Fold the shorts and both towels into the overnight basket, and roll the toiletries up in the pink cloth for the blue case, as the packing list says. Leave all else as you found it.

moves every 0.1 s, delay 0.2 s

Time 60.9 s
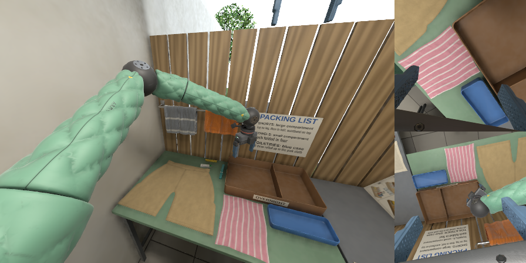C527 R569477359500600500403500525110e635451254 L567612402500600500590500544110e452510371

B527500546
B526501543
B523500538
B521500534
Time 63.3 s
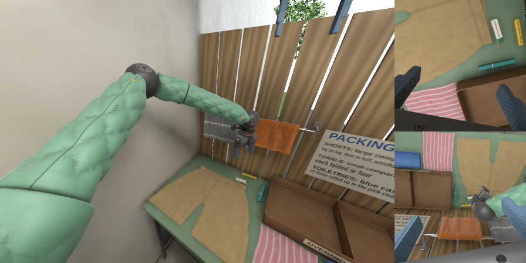C527 R571485354499600500405500531106e642455251 L568616403500600500589500546105e454513373

R500535479499509501500 L499516506501496499500
R500538479499510501500e523522502 L499517506501496499496
R500539479499511500500e522522503 L499518507500496500500
R500541480499511501494e525529508 L499520507500496500497
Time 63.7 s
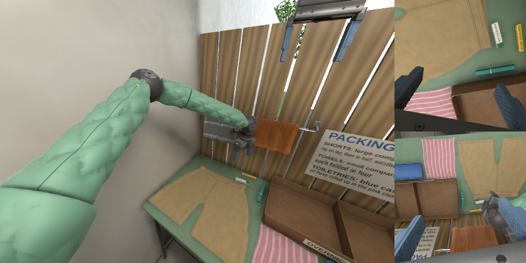C527 R573501346498600498410499543101e651462247 L568624406500600500586500551098e455517374

R500543482499511501500e523528508 L499520508500496500500
R499545483499512501497e517521504 L499520509500495500495
R496544482499512501500e511513501 L499520508500495500500
R494545482499512501497e511515503 L497519508501495500496
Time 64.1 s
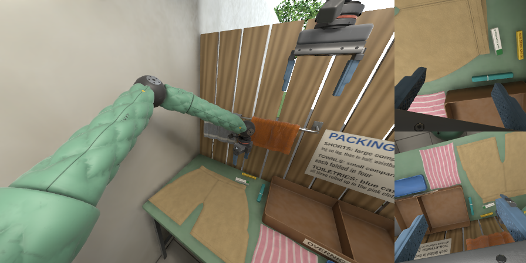C527 R574519338497600497418499558095e662472247 L568632410500600500583500556091e458522376

R494545483499513501500e516525512 L496518508501495500500
R494547484499514500496e516527515 L496520509500495499495
R494548486499514501500e511520513 L497519510500495499500
R492548487499513501497e506513511 L496519510500495500495
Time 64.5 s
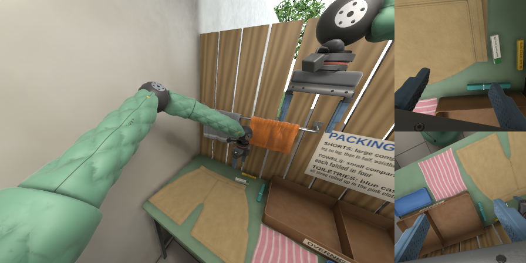C527 R573539331495600497430499572089e667479246 L568641413499600500578500562082e460528377

R492548488499514501500e503510512 L496517509501495500500
R491547488499514501496e502510514 L495516508501495500497
R490546489499514502500e504511515 L494515508501495500500
R490546491500514504496e507520518 L493515508500496500497
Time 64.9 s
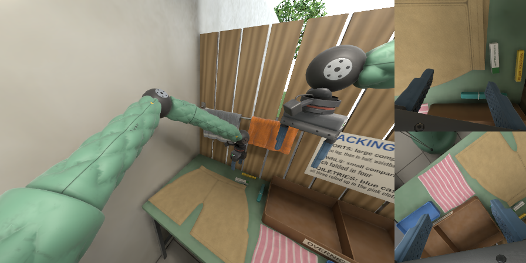C527 R571560326494600496447500585082e670484248 L566650418500600500573500568072e461534377

R488545494500513505500e508524522 L494514509500497500500
R484545497501513506497e504521525 L493514509500497500500
R480545500501514506500e498515529 L493514509
R477544502501514506497e493512533 L491513510500498499495
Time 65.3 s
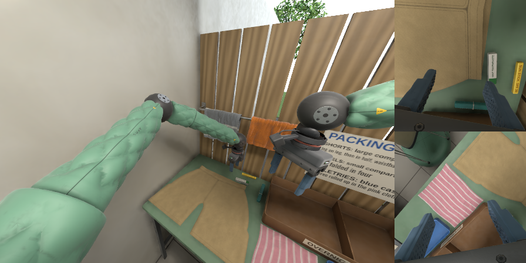C527 R567581322488599497465498594074e672490254 L565657422500600500569500572066e462539379

R473542505501513506500e489511539 L490512510501497499500
R470542507501513506497e485511545 L489512510501497500500e501525502
R468542509500513506500e480512550 L489511510500498500500
R466540511501513506496e477514551 L489511510500498500496
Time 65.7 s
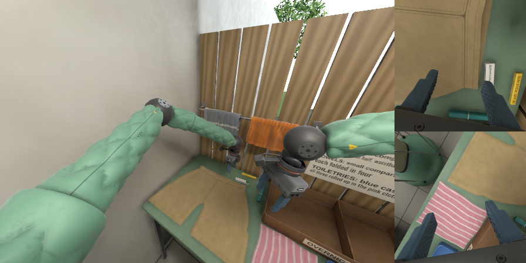C527 R558600323479598502485495599068e669494267 L561664426500600500566500575061e461543379

R465538513501512505500e474516552 L490510510500498500500
R463538515501512505497e471520555 L490509510500498500500
R462536517501512505500e471525553 L489508510501498500500
R461535518501512506500e473532550 L489508510501498500496
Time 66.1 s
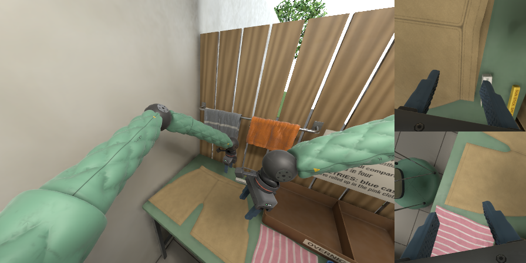C527 R544619328472596506504495600061e658497288 L557669431500600500564500577057e459549380

R460533519501512506500e476539547 L488508509500498500500
R460532521501512505495e477545545 L488506509500498500500
R460531522501511504500e478550541 L487506509
R460529522502511504500e480552536 L488505509500498500496
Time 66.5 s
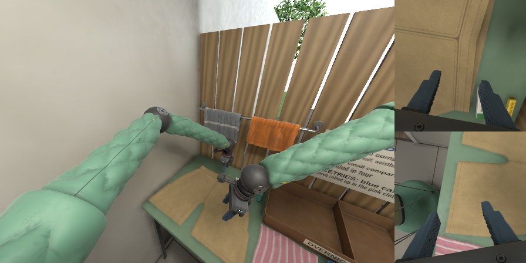C527 R529634336466593512522496597058e646508308 L553673435500600500562500579053e458552380

R461527522502510505500e480551531 L488504509
R462526522501510505495e479549528 L489503508500498500500
R463524522501509504500e478546525 L489503507e500520500
R465522522501509503500e477543522 L489503506501499500497e497522501
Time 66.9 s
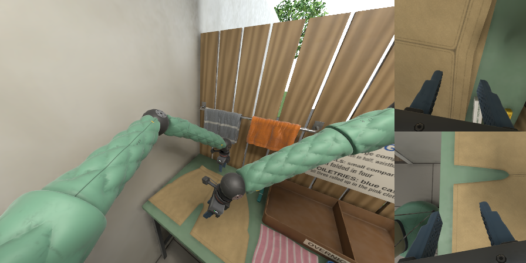C528 R512647344462591518537497593053e637528324 L549676439500600500560500580049e456555380

R466521521501509503500e477541519 L489502506501499500500
R469518520501508503497e480537515 L490501506500498500500
R470517520501507503500e481537513 L491501506
R476514518502506503500e482530510 L493501504500499500500
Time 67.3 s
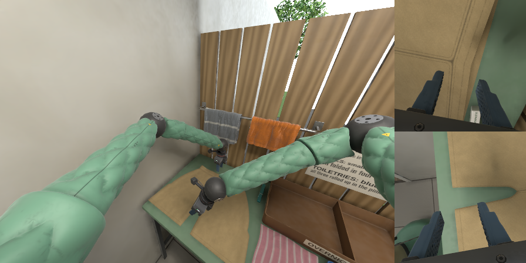C528 R498658353460589523549499587048e628546333 L545678442500600500558500581046e453558380

R484508510501504502500 L496500502
R495502503
hold
hold
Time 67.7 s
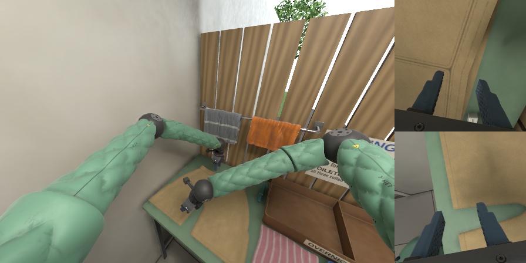C528 R487664360459587527556501583045e621558337 L542679445500600500557500582046e452559380

hold
hold
R501498498 L501498499
L501498499
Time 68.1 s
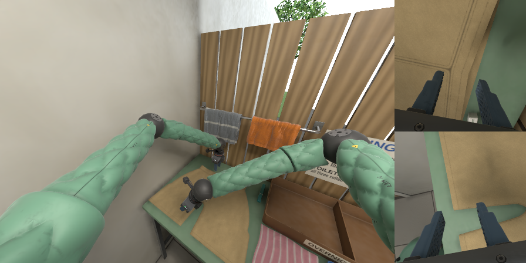C527 R487664361459587528556500583045e620558338 L541679445500600500557500582046e451559380

L501498499
hold
hold
R493501503 L496499502
R485503508501500501500 L492499505
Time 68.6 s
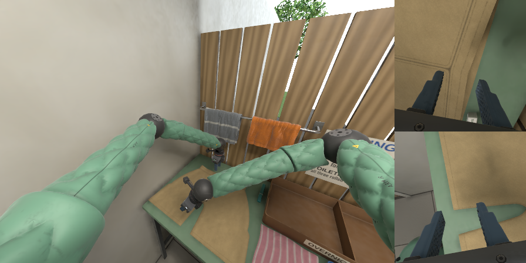C528 R487664360459587528556500583045e621558337 L542679445500600500557500582046e452559380

R480505512e482508508 L489499508
R478507514e479508509 L488499509
R476508516501500501500e474508510 L486500510
R474509516 L485501511
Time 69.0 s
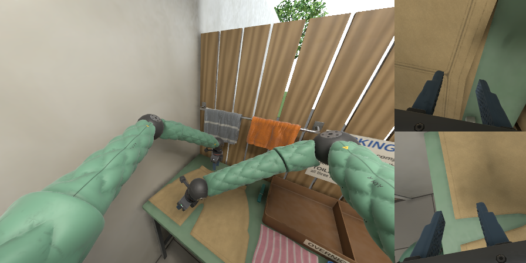C528 R481666365458586528556500583045e616561339 L538680448500600500557500582046e450561380

R473510516501500501500 L484501511
R472511517e471515509 L484502511
R472513518501501501500e471516508 L484504512
R471514519502500502500e470518507 L483505512
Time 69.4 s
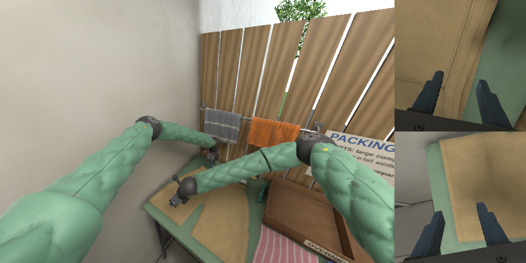C528 R470671372457586529556500583045e606565343 L532681453500600500557500582046e448562380

R471515519e470517506 L483504512
R473516518501500501500e469518505 L483506511501500500500
R473515517501501501500e469519504 L483505511
R474515516e470518503 L484505510
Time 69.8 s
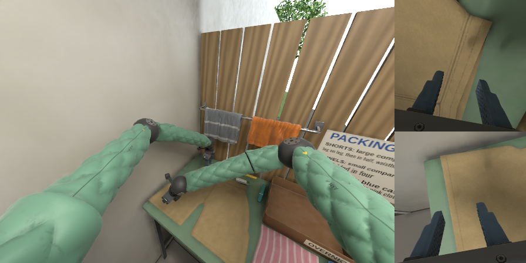C528 R457678381456585530556500583045e593571346 L525684458500600500557500582046e445565380

R476516515501500501500e468516503 L485507509
R478516514501500501500e472517501 L486509509
R480515513501500501500e473517500 L487509508
R482515511501500501500e472516500 L489509507
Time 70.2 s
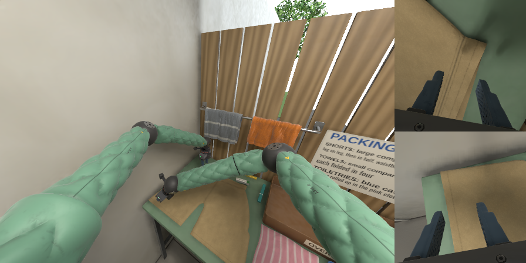C528 R446685388455584531557500582045e581577348 L518687463500600500557500582046e443568379

R485513509 L490508506
R487510507 L492508504
R492506503 L495503502
hold
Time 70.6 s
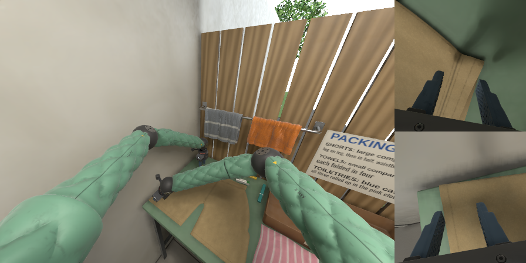C528 R439692394454583531557500582045e571583348 L513692467500600500557500582046e443573379

hold
hold
hold
hold
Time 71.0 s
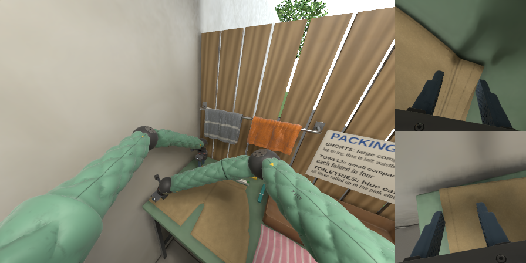C528 R437693394454583532557500582045e569585347 L512693467500600500557500582046e443574379

R501498498
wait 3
R500499498 L500498498
R498501499 L500500498
R497502500 L500501499
R497502501 L501502499
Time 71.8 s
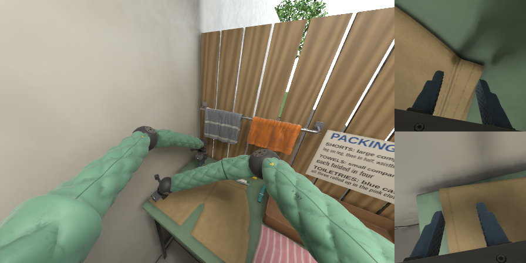C528 R437693394454583532557500582045e569585347 L512693467500600500557500582046e443574379

R497501501 L501502499
R496502500 L501502498
R496502500 L500501498
R497502500 L500501498
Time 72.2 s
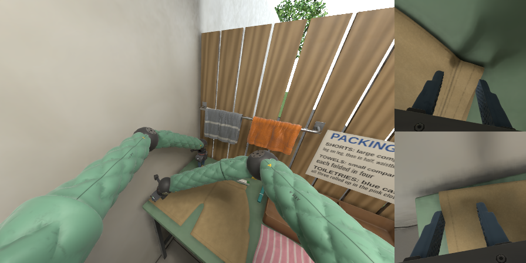C528 R436694396454583532557500582045e567586347 L512695467500600500557500582046e444576379

R497502501 L500502499
R497502500501500501500 L501502499
R497502500 L501502498
R498502501500500500500 L501501498
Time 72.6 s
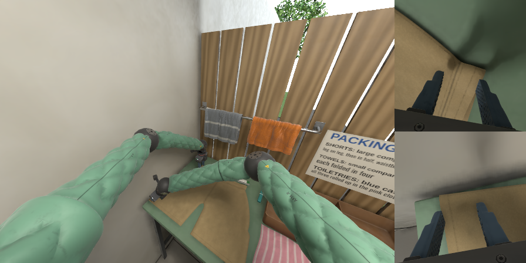C528 R434696397454583532557500582045e565587347 L512696467500600500557500582046e444577378

R497501501 L501501499
R497501500 L500500499
hold
hold
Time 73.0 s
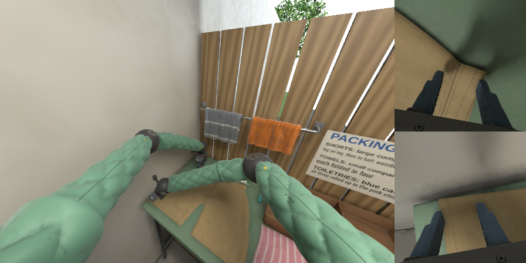C528 R432697398454583532557500582045e563589347 L512698467500600500557500582046e445578378

hold
L501498498
R501499498 L501500498
R501501498 L500501498
R501502498 L500501499
